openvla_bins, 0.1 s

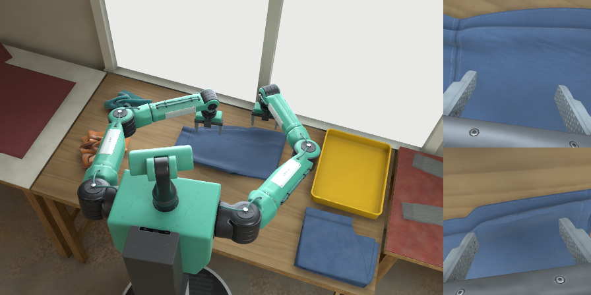R 197 -106 2211, -3 60 80, 98 18 -9, 97. L -59 -77 2170, -4 58 81, 99 13 -5, 94. Base. Camera 1780, 3 -59 -81

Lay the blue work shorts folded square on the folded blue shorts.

125 128 127 128 128 128 213 130 136 121 126 131 133 203 128 128 128
